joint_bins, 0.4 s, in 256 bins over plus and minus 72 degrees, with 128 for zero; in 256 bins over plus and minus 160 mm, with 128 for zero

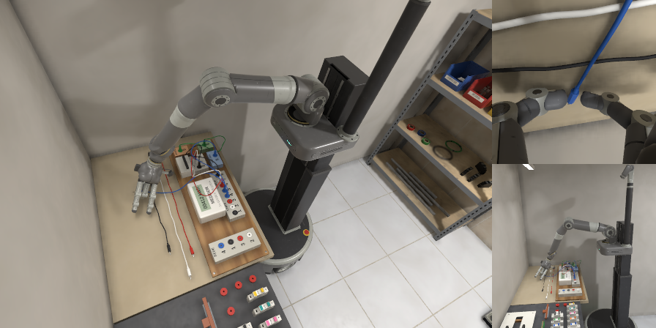R joints 0 71 -18 85 -68 -26 4, 758 -115 869, 48 7 -87, 14 98 15, 16, tips 0 -21 157, 30 125 157, 0 19 160, -30 125 157. Torso joints 962. Base. Camera 711 672 1952, -34 -55 -76, -90 41 11

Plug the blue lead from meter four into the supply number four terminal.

128 128 128 128 128 128 128 7 128 130 128 128 128 128 128 123 128 128 128 128 128 128 128 128
